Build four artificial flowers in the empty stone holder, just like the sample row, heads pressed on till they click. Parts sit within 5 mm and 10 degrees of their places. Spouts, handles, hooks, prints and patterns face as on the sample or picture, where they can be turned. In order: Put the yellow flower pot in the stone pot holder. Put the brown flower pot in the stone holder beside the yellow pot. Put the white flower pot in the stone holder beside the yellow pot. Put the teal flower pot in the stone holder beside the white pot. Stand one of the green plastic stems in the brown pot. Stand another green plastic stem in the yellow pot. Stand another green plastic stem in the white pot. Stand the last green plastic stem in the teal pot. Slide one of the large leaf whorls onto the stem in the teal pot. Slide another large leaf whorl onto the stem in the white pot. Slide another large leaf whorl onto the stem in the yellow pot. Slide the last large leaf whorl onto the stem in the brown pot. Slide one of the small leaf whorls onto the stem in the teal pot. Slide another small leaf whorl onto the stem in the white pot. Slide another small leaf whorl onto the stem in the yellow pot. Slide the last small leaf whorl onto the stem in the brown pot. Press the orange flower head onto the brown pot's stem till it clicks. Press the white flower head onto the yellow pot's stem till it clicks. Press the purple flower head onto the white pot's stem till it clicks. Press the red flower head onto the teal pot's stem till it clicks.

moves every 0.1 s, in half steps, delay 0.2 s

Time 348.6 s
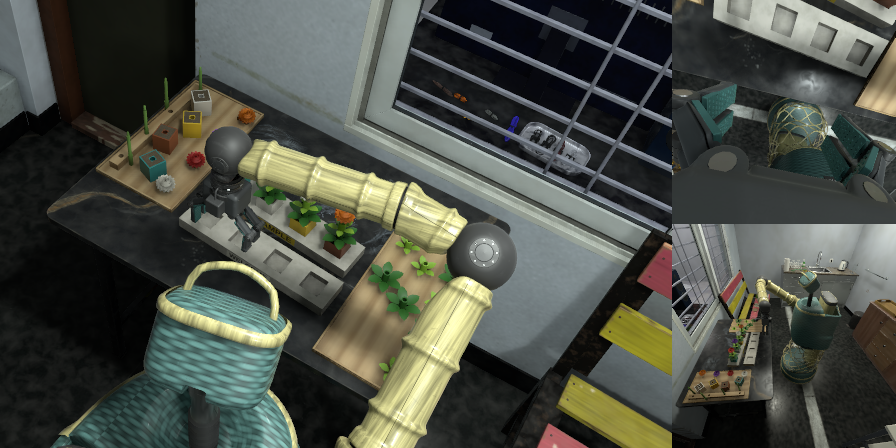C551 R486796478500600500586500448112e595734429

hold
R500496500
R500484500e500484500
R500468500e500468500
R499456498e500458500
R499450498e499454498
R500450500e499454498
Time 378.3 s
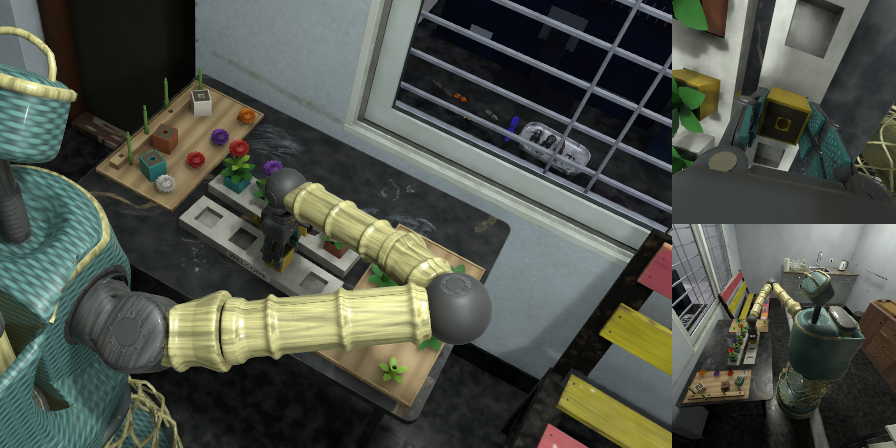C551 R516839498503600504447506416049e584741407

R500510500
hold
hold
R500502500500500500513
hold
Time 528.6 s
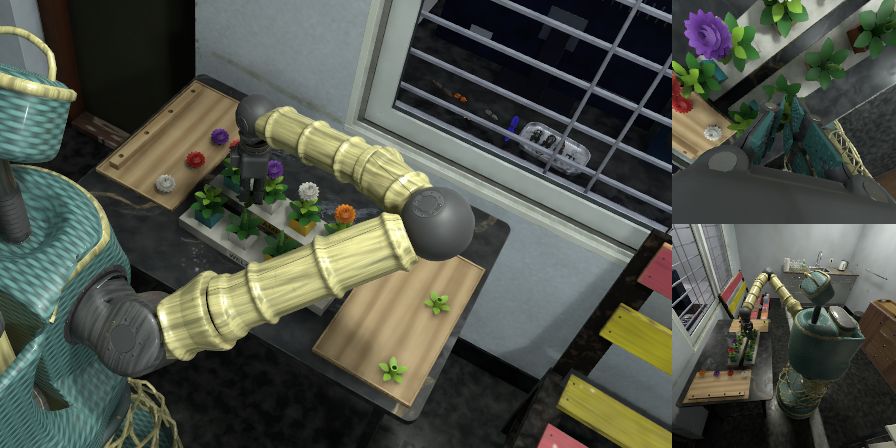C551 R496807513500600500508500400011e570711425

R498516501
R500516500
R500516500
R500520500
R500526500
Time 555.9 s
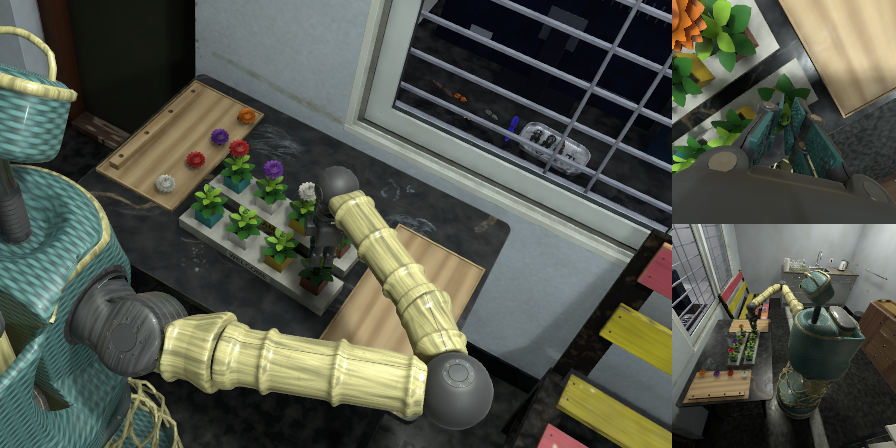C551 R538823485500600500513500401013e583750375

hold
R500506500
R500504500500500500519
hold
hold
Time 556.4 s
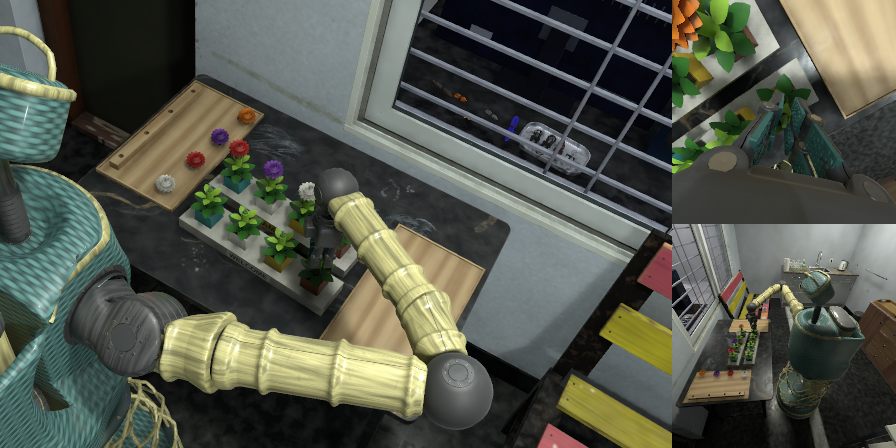C551 R538824485500600500513500401013e583750375

hold
hold
hold
R498486501
R498466501
R498434501
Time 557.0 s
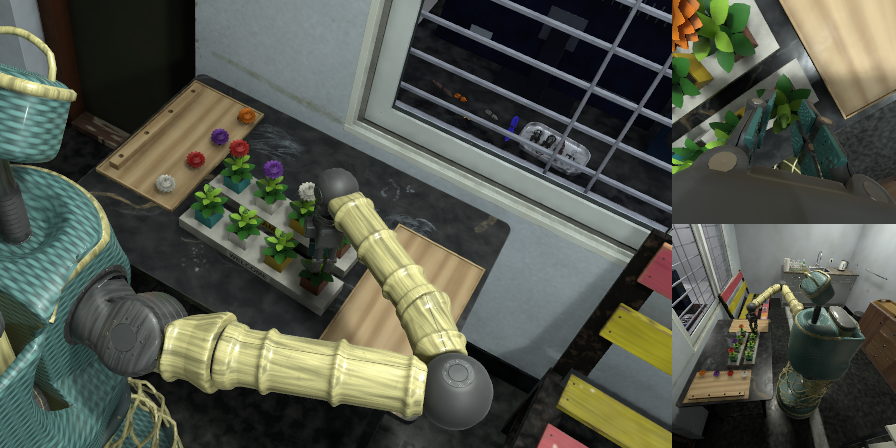C551 R538824485500600500513500401032e583750375

R497412503
R491404519
R484408538
R474428563
R465454582500500500528
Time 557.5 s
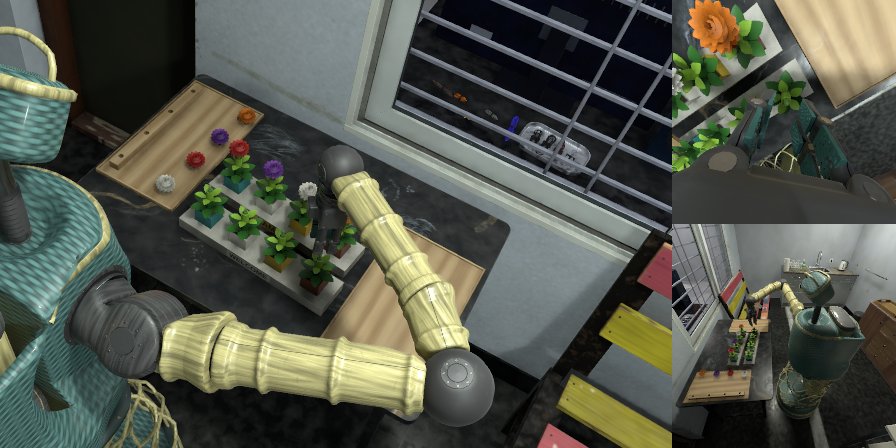C551 R537805487500600501513501401032e581744375

R462480595e488436609
R462500599e487450614
R462514599e484460613
R462520599e479468613
R462522599e478476609
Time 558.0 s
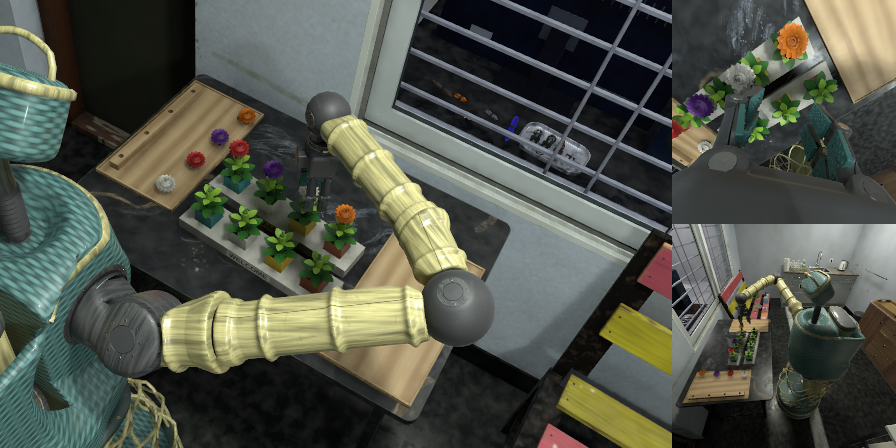C551 R529795509500600500513500401060e579725401

R462524599
R462524599
R462524599
R461522597
R461522597
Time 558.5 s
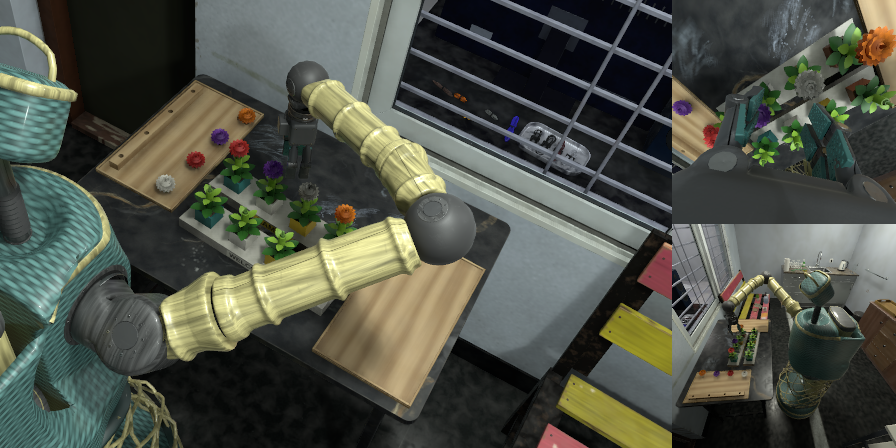C551 R519800537500600499513499401060e572718432

R464526598
R463528596
R463530596
R465532596
R465536596
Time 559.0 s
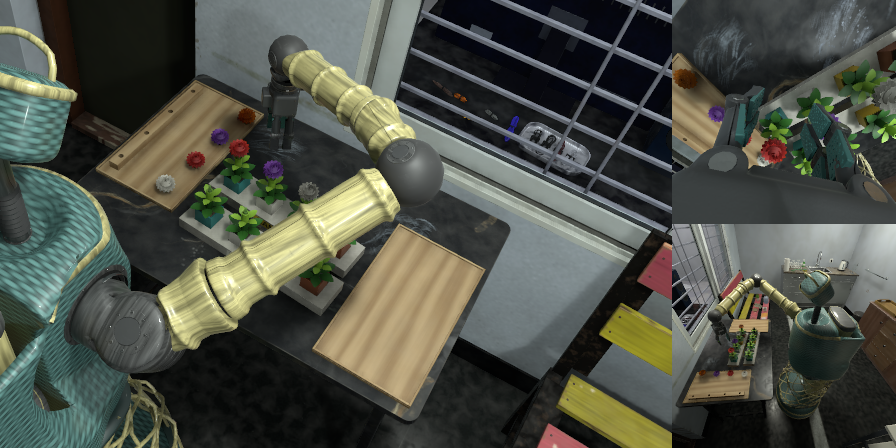C551 R509807564500600499513499401060e561719460

R466540593
R467546590
R468552588
R469556585
R470558584
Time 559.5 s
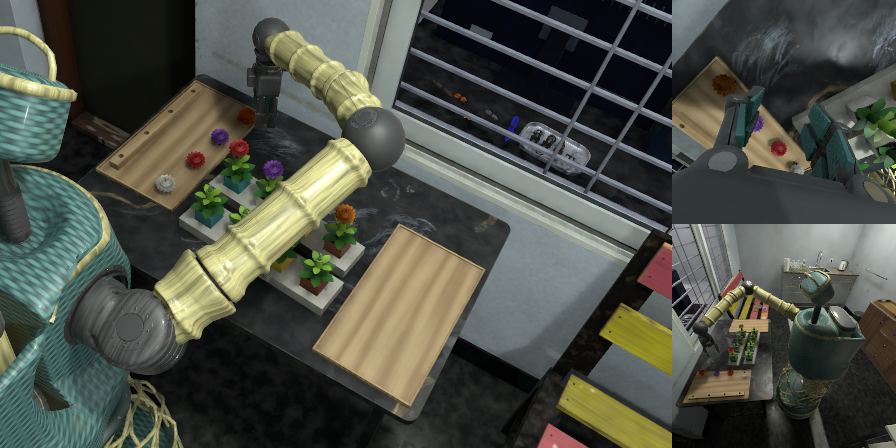C551 R500816590500600499513499401060e548727485

R471558580
R473554574
R479542556
R488528536
R497514517
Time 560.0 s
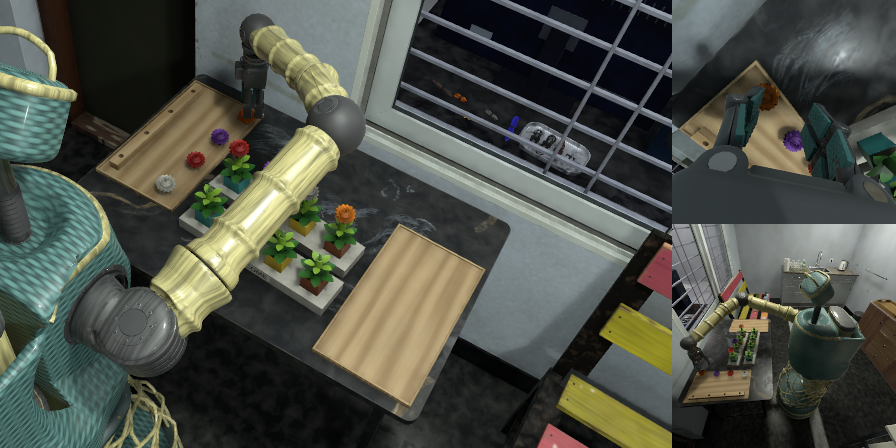C551 R491831612500600499513499401060e533741505

hold
hold
hold
hold
hold
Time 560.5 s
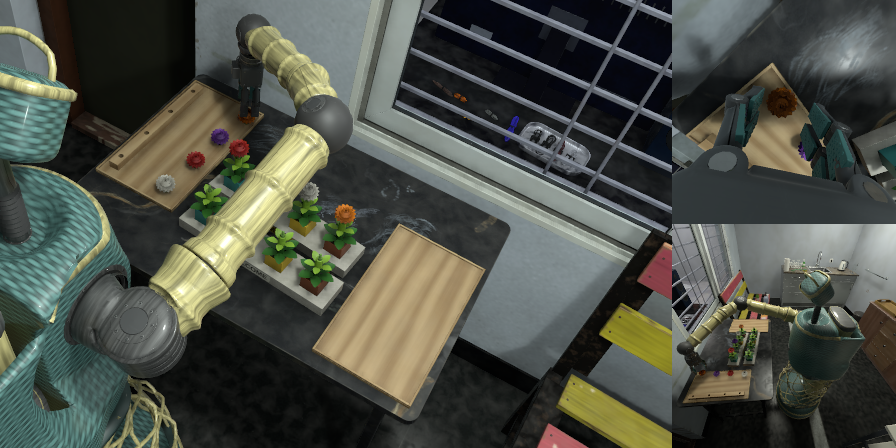C551 R489835617500600500513500401060e529745509

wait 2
R499510503
R500522504
R500530504
R499532503
R498530501
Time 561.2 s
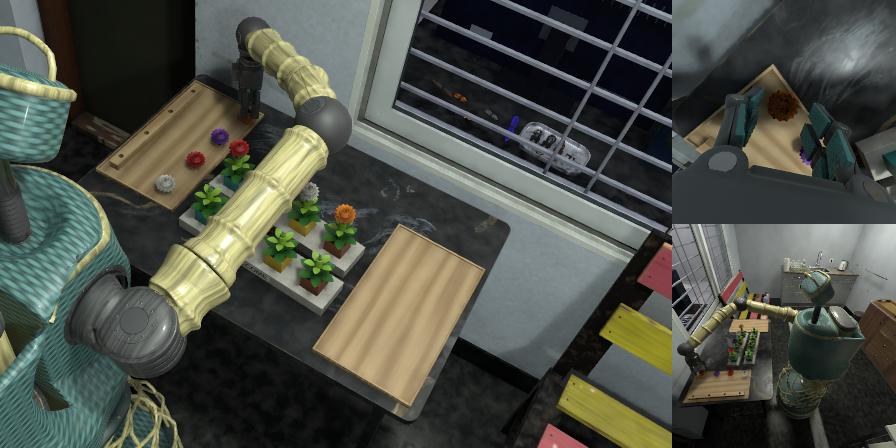C551 R490838618500600500513500401060e529746509

R498528501
R498526501
R499524498
R499514498
R500504500
